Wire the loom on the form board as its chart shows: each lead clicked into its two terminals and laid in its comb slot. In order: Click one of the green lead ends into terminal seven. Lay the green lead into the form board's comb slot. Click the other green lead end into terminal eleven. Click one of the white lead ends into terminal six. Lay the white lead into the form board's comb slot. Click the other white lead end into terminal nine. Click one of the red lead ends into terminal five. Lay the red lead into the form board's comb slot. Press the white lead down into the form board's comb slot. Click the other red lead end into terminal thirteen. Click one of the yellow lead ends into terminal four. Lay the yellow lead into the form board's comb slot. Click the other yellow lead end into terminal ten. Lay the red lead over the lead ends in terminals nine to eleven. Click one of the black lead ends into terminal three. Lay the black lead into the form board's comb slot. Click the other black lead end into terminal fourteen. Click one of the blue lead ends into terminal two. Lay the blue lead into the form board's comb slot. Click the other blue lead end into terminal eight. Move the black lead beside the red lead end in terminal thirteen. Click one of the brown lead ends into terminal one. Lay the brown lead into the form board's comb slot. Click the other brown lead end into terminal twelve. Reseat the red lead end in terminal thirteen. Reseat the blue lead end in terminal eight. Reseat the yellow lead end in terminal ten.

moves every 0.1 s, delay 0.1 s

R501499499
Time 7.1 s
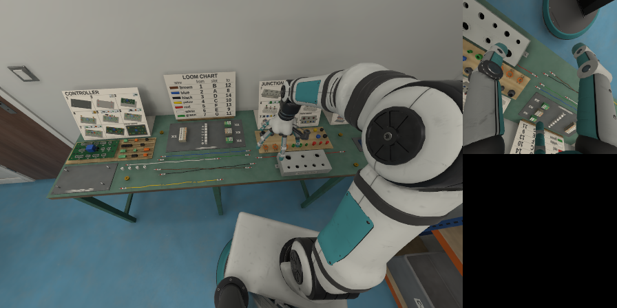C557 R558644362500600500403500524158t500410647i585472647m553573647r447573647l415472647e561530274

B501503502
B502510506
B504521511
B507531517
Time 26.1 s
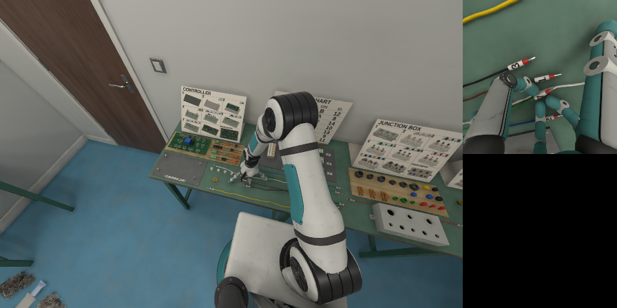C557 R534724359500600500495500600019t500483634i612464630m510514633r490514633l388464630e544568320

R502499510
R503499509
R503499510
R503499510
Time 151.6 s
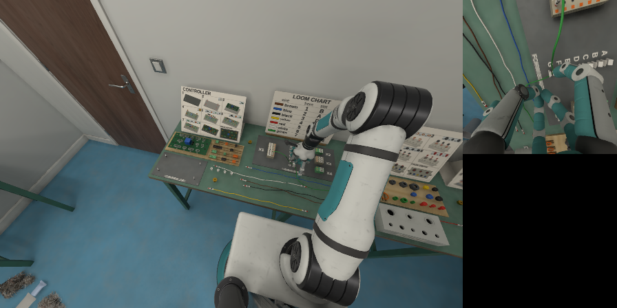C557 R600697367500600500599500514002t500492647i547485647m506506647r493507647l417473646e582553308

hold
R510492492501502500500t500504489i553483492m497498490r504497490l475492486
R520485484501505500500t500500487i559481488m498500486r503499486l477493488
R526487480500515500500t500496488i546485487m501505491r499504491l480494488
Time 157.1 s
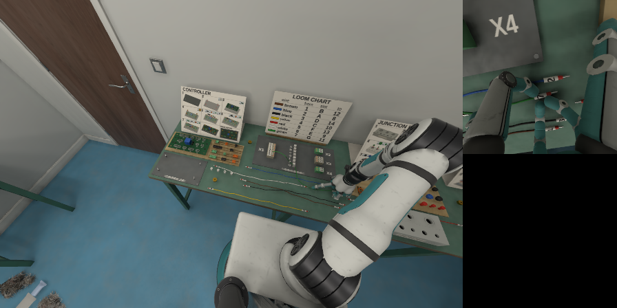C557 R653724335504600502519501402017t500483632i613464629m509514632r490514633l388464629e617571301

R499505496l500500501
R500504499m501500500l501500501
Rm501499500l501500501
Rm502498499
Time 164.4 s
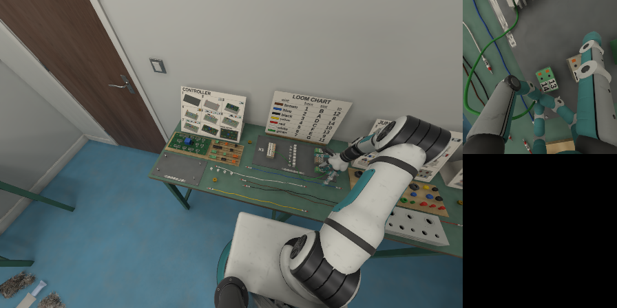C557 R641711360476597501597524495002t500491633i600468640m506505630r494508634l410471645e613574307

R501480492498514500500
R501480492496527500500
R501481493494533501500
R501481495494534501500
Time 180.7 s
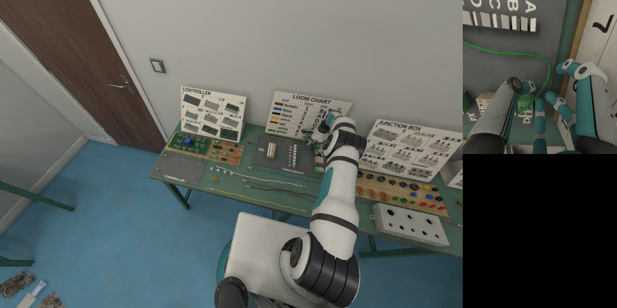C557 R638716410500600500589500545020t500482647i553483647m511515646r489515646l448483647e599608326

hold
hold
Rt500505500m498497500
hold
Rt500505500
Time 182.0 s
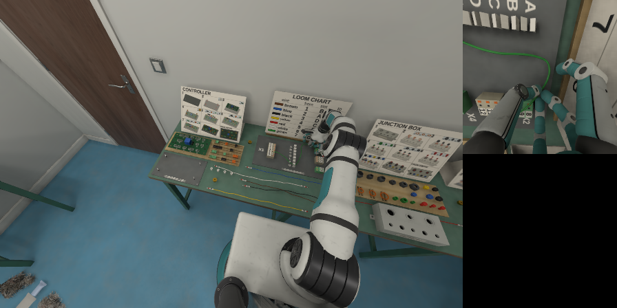C557 R638716410500600500589500545008t500492647i553483647m505507647r489515646l448483647e599608326

R500493498
R500490498
R499488497
R499484495500497500500
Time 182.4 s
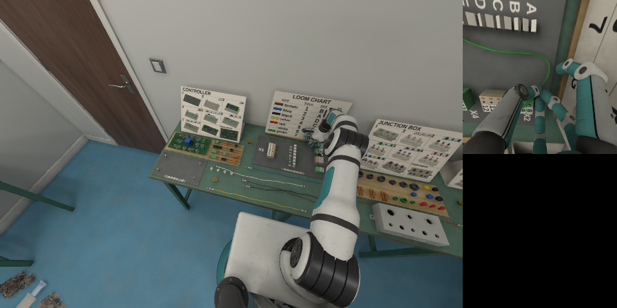C557 R638713409500600500589500545007t500492647i553483647m505507647r489515646l448483647e599604326

R500479494500493500500
R504479490500488500500
R508481486499485500500
R512485483499484500500
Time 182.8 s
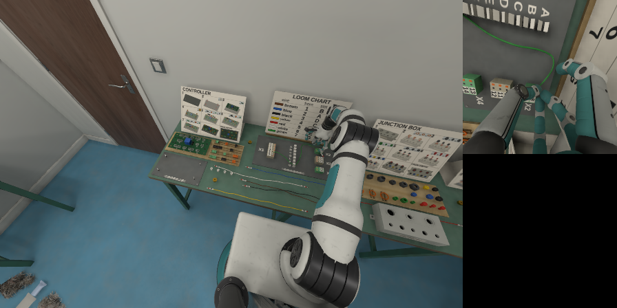C557 R641704405500600500579500562007t500492647i553483647m505507647r489515646l448483647e600594324

R515488482500483500500
R515489481500483500500
R514490481500485500500
R508494488500491500500
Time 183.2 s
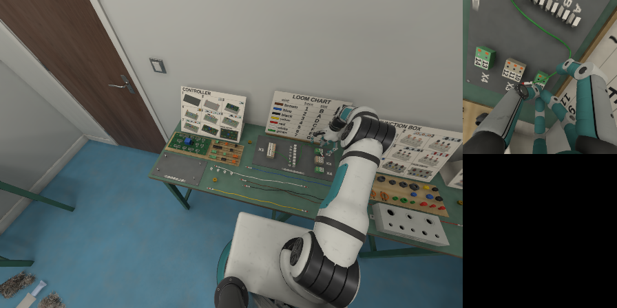C557 R646700398500600500564499577007t500492647i553483647m505507647r489515646l448483647e603587320

hold
R500499499
hold
R500499498500500500500
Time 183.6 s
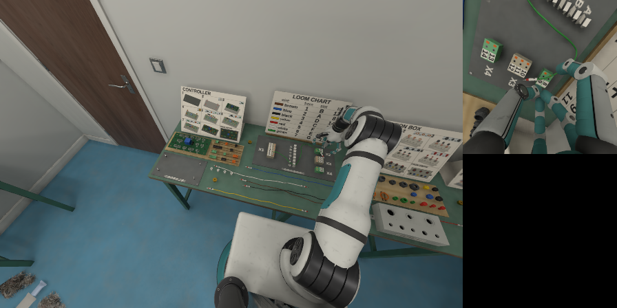C557 R647700397500600500562500579007t500492647i553483647m505507647r489515646l448483647e603586320

hold
Rt500496500m502503500
hold
Rt500496500
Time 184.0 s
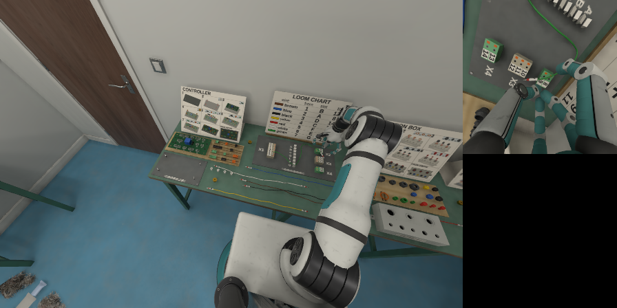C557 R647700397500600500562500579011t500488647i553483647m506509647r489515646l448483647e603586320

Rt500496499m502503500
Rt500496499m502503500
Rt500495500m502503500
Rm502503500
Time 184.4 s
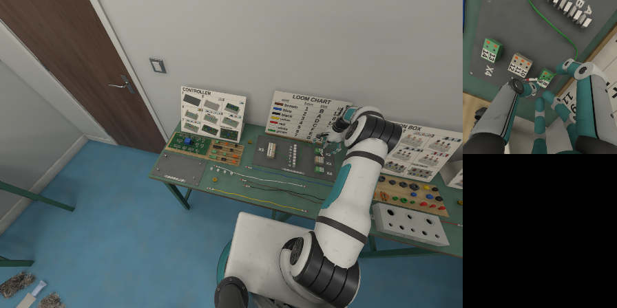C557 R647700397500600500562500579016t500484646i553483647m508511646r489515646l448483647e603586320

Rm502503500
hold
hold
R492503510500512500500m501501500
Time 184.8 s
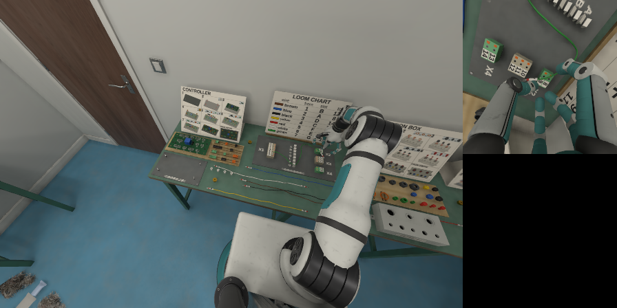C557 R647700397500600500562500579019t500482647i553483647m510514646r489515646l448483647e603586320

R485508521500525500500
R481512525500530500500
R483512522500529500500
R488513515501520500500
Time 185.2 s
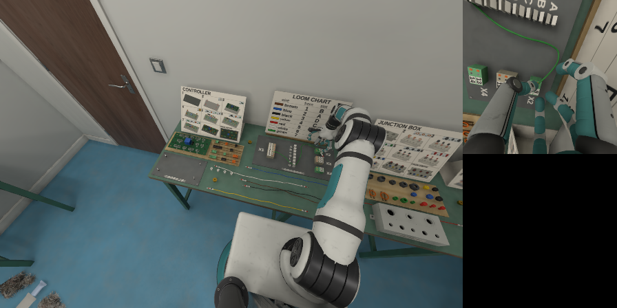C557 R640705406500600500587500548020t500482647i553483647m511515646r489515646l448483647e600596324

R493516509501511500500
R497517503501505500500
R499517500
R500514499
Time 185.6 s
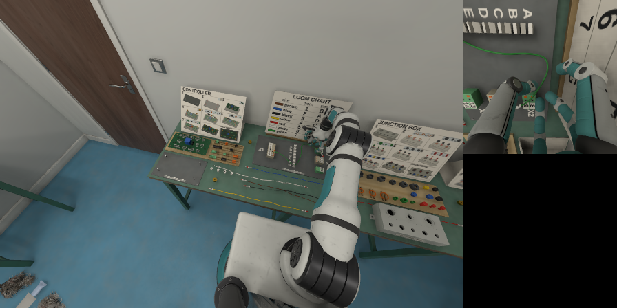C557 R638712409500600500592500539020t500482647i553483647m511515646r489515646l448483647e599604326

R500512499
R500508499500500500500
R500508498
R500505499
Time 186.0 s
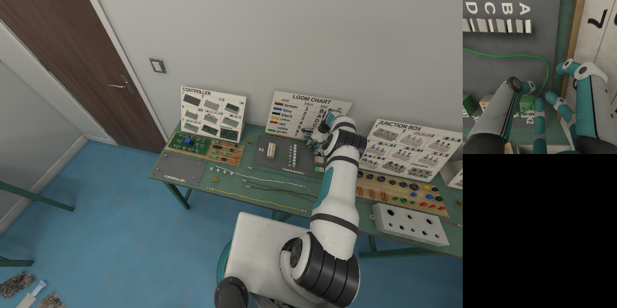C557 R638717409500600500592500539020t500482647i553483647m511515646r489515646l448483647e599608326

R500501499
hold
hold
hold
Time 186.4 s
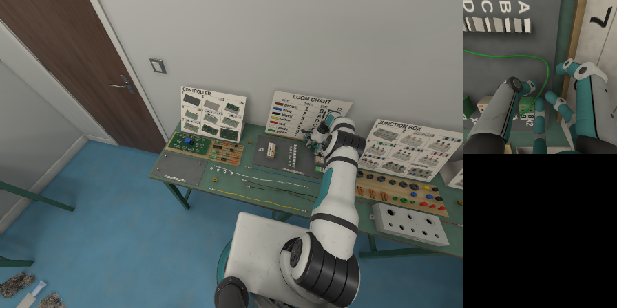C557 R638717409500600500592500539020t500482647i553483647m511515646r489515646l448483647e599609326

Rt500505500m498497500
hold
Rt500505500
Rt500505500m498497500
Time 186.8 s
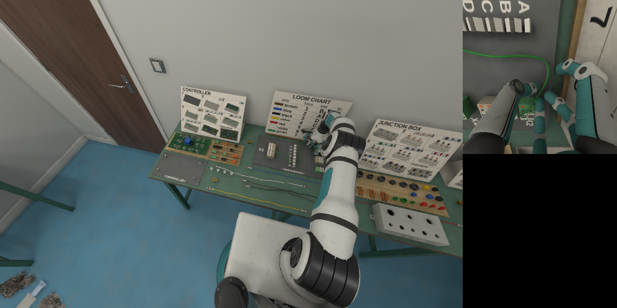C557 R638717409500600500592500539015t500487647i553483647m509512646r489515646l448483647e599608326

Rt500505500m498497500
Rm498497500
Rm498497500
Rm498497500
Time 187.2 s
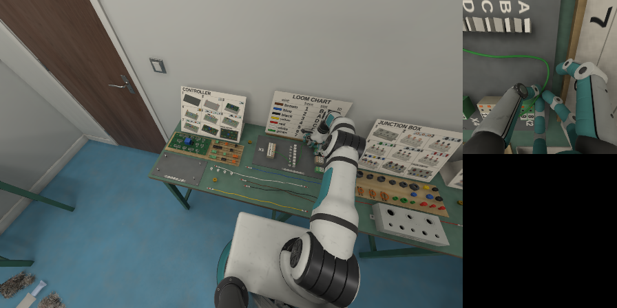C557 R638717409500600500592500539009t500492647i553483647m507509647r489515646l448483647e599608326

hold
hold
R500496498
R500492498
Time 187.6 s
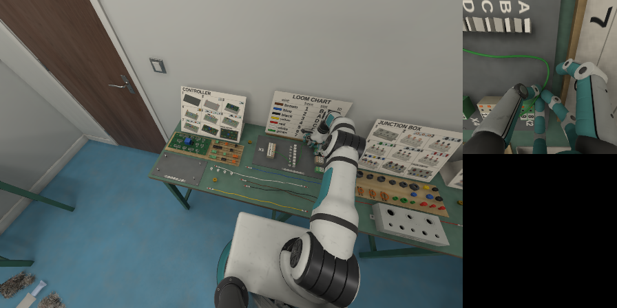C557 R638717409500600500592500539008t500491647i553483647m506508647r489515646l448483647e599608326

R500489498
R499487497500499500500
R500482496500496500500
R501478495500493500500
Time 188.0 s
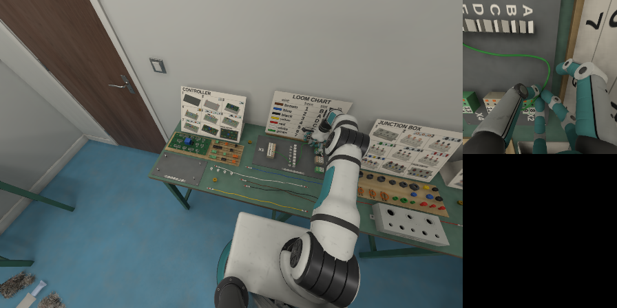C557 R638712408500600500591500541008t500491647i553483647m506508647r489515646l448483647e599602326

R504478491500489500500
R508480486500485500500
R512484482500483500500
R514487480500483500500
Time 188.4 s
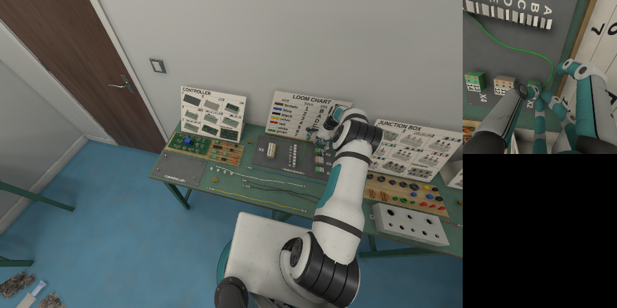C557 R642703402501600501579499562008t500491647i553483647m506508647r489515646l448483647e601592323

R514489479499484500500
R514490481499485500500
R509494488500491500500
R503497495500497500500
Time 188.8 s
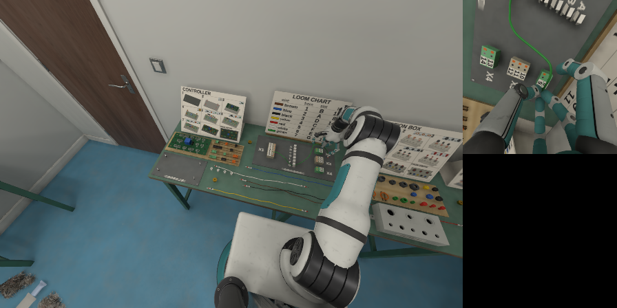C557 R647700397500600500567499574008t500491647i553483647m506508647r489515646l448483647e603586320

hold
hold
hold
R503499486500498500500
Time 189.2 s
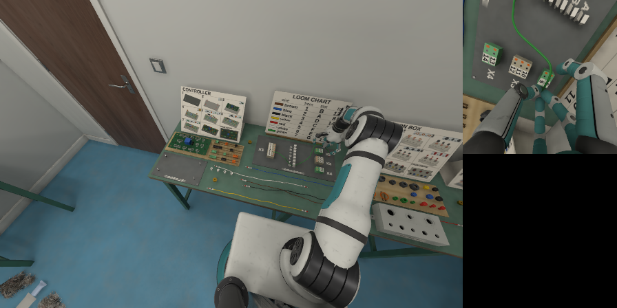C557 R647700396500600500567500574008t500491647i553483647m506508647r489515646l448483647e603586319

R506498473500496500500
R508497466500495500500
R507498467500494500500
R505499467500494500500
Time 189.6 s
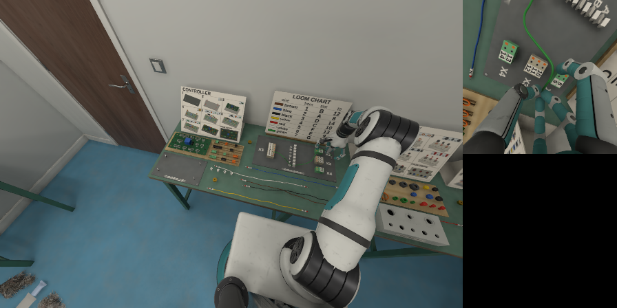C557 R650700384501600500561499579008t500491647i553483647m506508647r489515646l448483647e605577314

R502499467500495500500
R500499467500495500500
R497500467499495500500
R495501467499495500500
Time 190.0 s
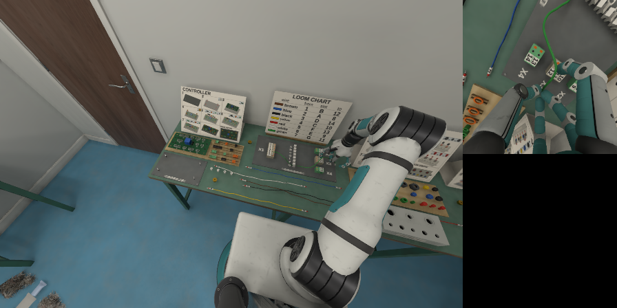C557 R650700369501600500554500584008t500491647i553483647m506508647r489515646l448483647e606569308

R494501467500495500500
R492501468500494500500
R490501469500494500500
R487501472499495501500
